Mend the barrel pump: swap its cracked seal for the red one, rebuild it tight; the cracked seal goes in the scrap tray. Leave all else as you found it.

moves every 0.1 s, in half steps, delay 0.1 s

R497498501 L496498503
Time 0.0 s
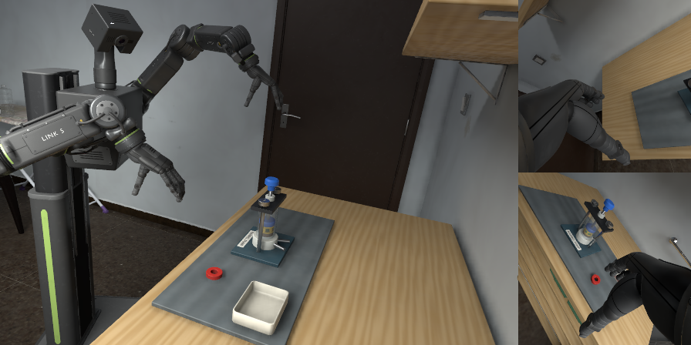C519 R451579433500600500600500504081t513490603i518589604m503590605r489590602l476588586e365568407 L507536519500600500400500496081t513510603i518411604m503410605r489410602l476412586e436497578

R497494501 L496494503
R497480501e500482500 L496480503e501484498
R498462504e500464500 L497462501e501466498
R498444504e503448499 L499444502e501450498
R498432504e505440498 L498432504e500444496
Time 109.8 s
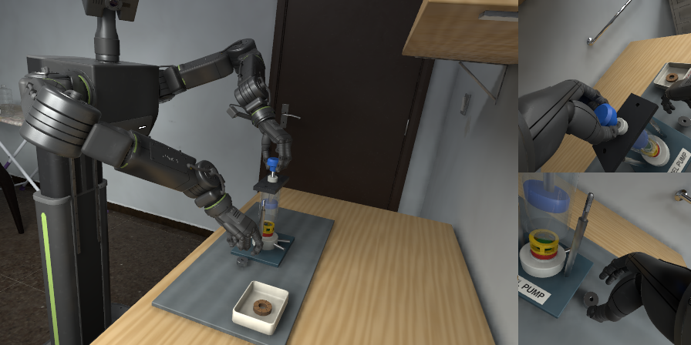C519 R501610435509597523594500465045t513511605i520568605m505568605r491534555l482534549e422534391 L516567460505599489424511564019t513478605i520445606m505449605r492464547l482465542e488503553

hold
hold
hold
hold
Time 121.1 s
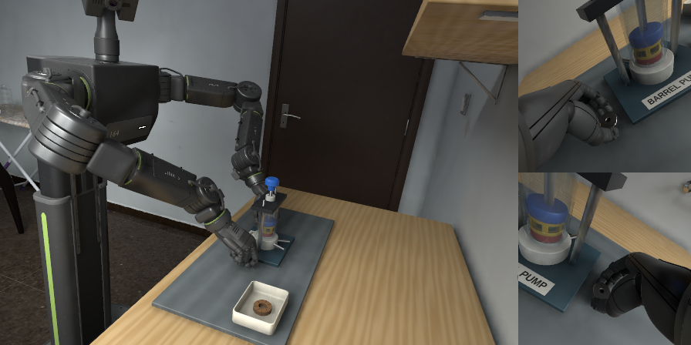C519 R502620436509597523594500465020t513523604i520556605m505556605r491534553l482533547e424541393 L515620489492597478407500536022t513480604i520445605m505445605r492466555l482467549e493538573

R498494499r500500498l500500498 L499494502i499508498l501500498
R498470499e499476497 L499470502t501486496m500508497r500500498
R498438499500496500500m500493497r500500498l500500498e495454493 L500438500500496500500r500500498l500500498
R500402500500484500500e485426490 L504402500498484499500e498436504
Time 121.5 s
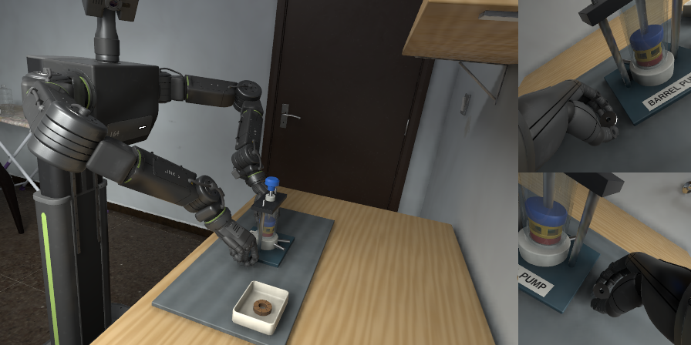C519 R502618436509597523594500465020t513522605i520555606m505555605r492534550l482533545e424540393 L516618489492597478407500536021t513479604i520446605m505446605r492466552l483467547e493537573

R504378497500472500500e482408491 L509376500500470500500m500507498r500500498l500500498e496426500
R506362497500460500500r500501498l500501499e476398494 L514360499500458500500e495422497
R508356497500454500500e471412494 L515356497500452500500t500486497r500500498l500499498e493424487
R512360504500450500500e476428499 L515360490500450500500e493426474
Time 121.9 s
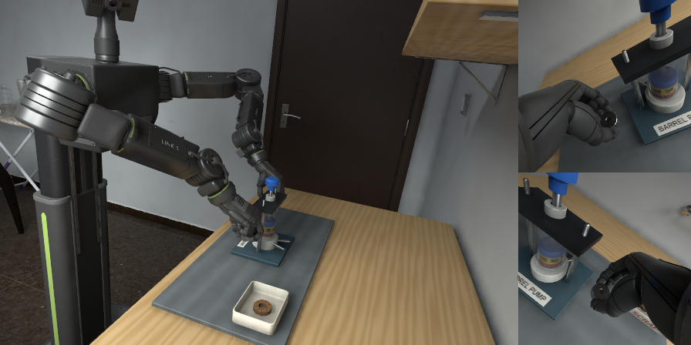C519 R502599436505597523598500479020t513522605i520555606m505555605r492535548l482534544e421527391 L518599489496597476402501520021t513479604i520446605m505446605r492466550l482467545e492527574

R518370514501448498500e488448505 L512372477500450500500e496432455
R528402537503448499500e516470517 L508404450500450500500t501485496i499507498r500499499l500499499e502442420
R538436561503450499500 L503440425500452500500e500444380
R542470574502458501500 L498472413500458500500e495450364
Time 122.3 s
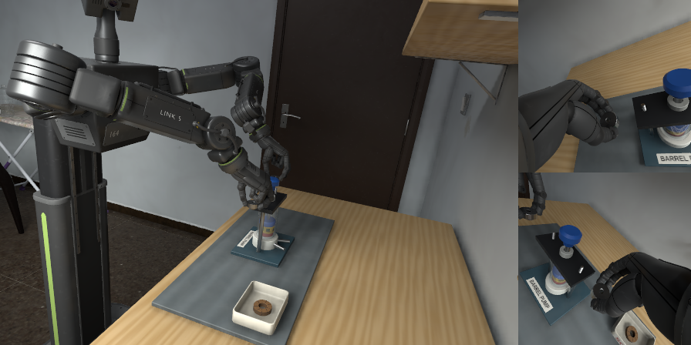C519 R505580438498597524600500507020t513522605i520555606m505555605r492535548l482534543e418517392 L520580485502597476400500493021t512479604i520446605m505446605r492466548l482466543e491516568

R540492571500466500500 L496492417500466500500e488460372
R525498552501478498500 L496498444500478500500r499499499l500499500
R511500531
L496498491
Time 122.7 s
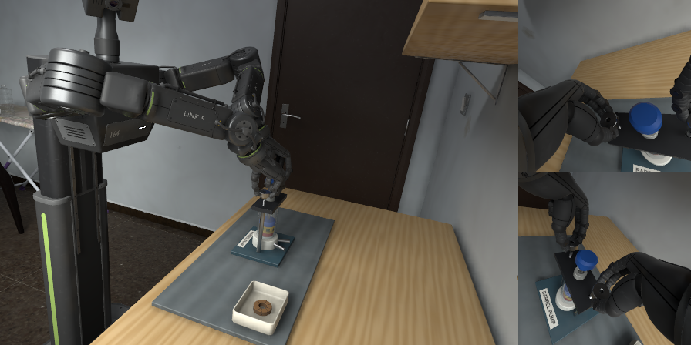C519 R512579448494597524597500525020t513522605i520555606m505555605r492535548l482534543e427518397 L520579472506597477403500475021t512479604i520446605m505446605r492465548l482465543e490509549

hold
hold
hold
hold
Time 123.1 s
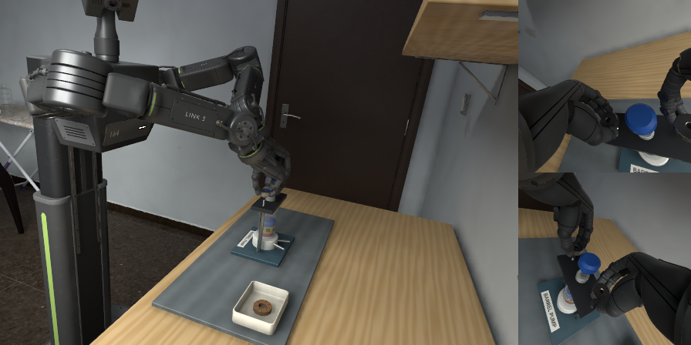C519 R512578449494597524597500526020t513522605i520555606m505555605r492535548l482534543e428519397 L520579472506597477403500474021t512479604i520446605m505446605r491465547l482465543e490508547

hold
hold
R497498501t502516495r500501499l500501499
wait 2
R497504501 L501502503
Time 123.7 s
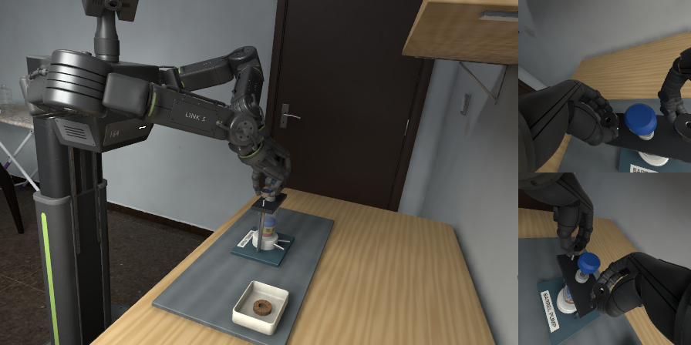C519 R512579449494597524597499526020t513522604i520555606m505555605r492536547l482535543e428519397 L520579472506597477403500474021t512479604i520446605m505446605r491465547l482465543e490508547

R497510501 L503508504
R499518502 L503516504
R499520502 L501520503
R498522504 L499522502
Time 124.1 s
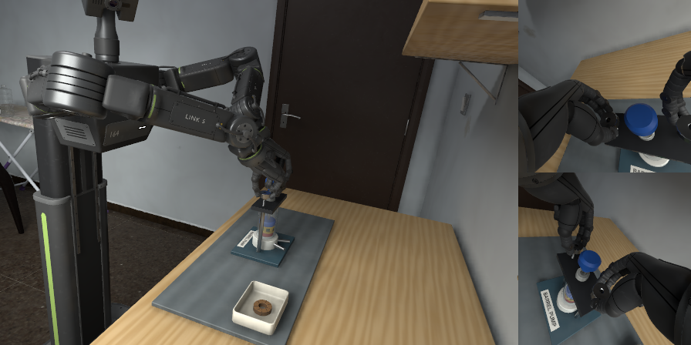C519 R512580449494597524597500526020t513522604i520555606m505555605r492536547l481535542e428520397 L521580472506597477403500474021t512479604i520446605m505446605r491465547l482465543e490509547

R496522503 L499522502
L499516502
R497508501
hold
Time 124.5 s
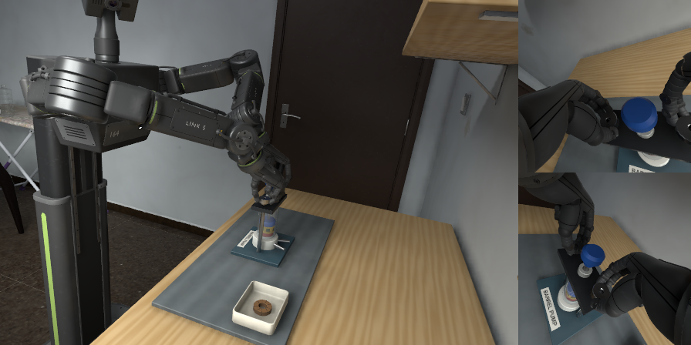C519 R512584449494597524597499526020t513522604i520555606m505555605r492536547l481535542e428521397 L521583472506597477403500474021t512479604i520446605m505446605r491465547l482465543e491511546

hold
hold
L496498503
R497498501497504501500 L495498502500504500500
R497498501497516501500 L495498502500516500500
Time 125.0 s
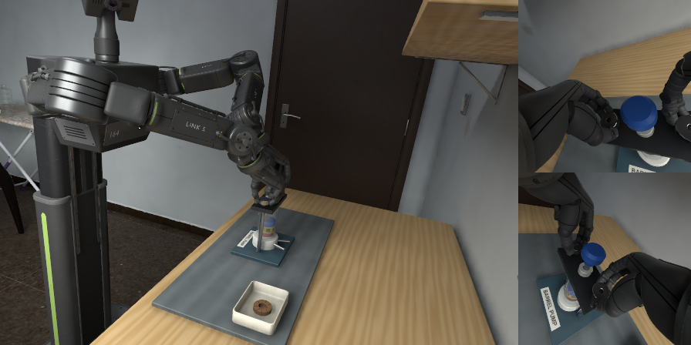C519 R512584449494597524597499526020t514522604i520555606m505555605r492536547l481535542e428522397 L521584472506597477403500474021t512479604i520447605m505446605r491465547l482465543e491512546

R497498501497534501500 L496498503500534500500t503485496m499507497r500499499
R495498502500558500500 L497498501500558500500e503498547
R493498501500578500500 L499498502500580500500
R493498501500594500500 L500498500500594500500t500486496m500507497
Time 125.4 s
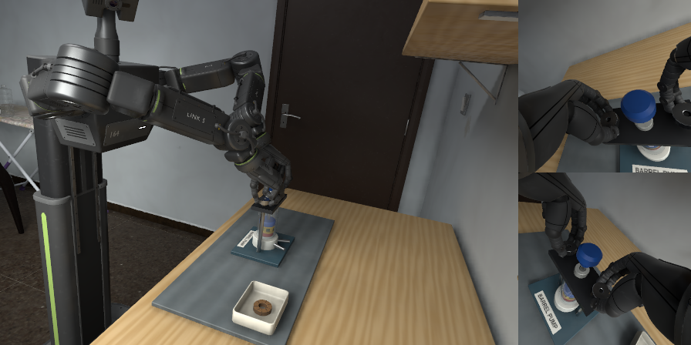C519 R512584449498597524600500505020t513522604i520555606m505555605r492536547l481535542e429517399 L520584472501597476400500494020t514479604i520446605m505446605r491464547l482464543e491512550

R495496502501596498500e526482532 L500498500498596499500e502508564
R496496503500572496500t502514496i498491497 L499496502498572499500
R497496501500542496500
L497496501
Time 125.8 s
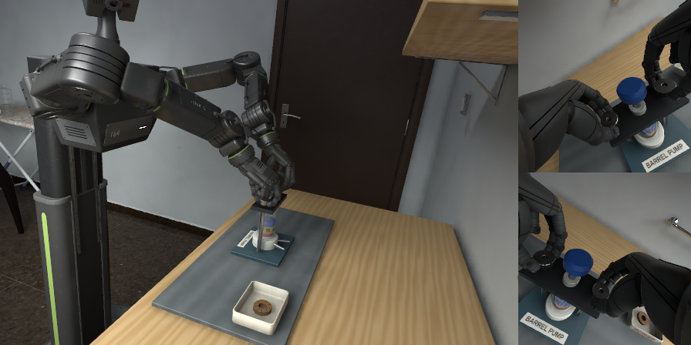C519 R512584449509597522592500461020t513522604i520555605m505555605r492536547l482535542e431513402 L521584472490597478408500540020t514479604i520446605m505446605r491464547l482464543e491512560

L497496501498506499500t499486496i499508497
hold
hold
Rt501512497i499494498m500496498 L497498501t499490497i499506498m500505498
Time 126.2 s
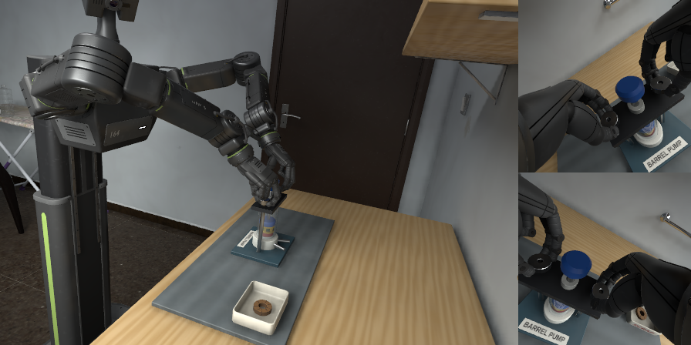C519 R512584449511597522590499456020t514522604i520555605m505554605r492536547l482535542e432513403 L521584472490597478410500544020t513479604i520446605m505446605r491464547l482464543e491512561

R496498498503498499500t500504499i500498499m500498499 L498498504497498501500t500497499i500502499m500502499
R493496487514490494500t500499500i500501500m500501500 L501496514486490506500t500501500i500499500m500499500
R491496475526484489500t500499500i500501500m500501500 L506496528476482512500t500501500i500499500m500499500
R495496466525484491500t500499500i500502500m500502500 L499496536477484510500t500502500i500498500m500498500
R502498470t500498500i500502500m500503500 L489498533485490508500t500503500i500498500m500497500
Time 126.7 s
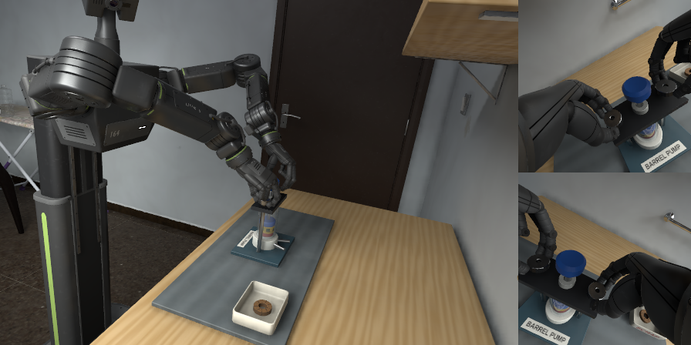C519 R511584447513595530592500461024t514520605i520557605m505555605r492536547l482535542e429514400 L521583474488595470408500539024t513480604i520443605m505445605r491464547l482464543e491514565

R514498494t500496500i500505500m500505500r500499501l500500501 L479500509t500504500i499498500m500496500
R523498521t500497500r500498503 L474500482t500502500i499499500e503500481
R527498544t499499500m500503500r500499505l501498504e540500532 L470500457m500498500e506498458
R522500552l501498505e540498535 L473500448e507498447
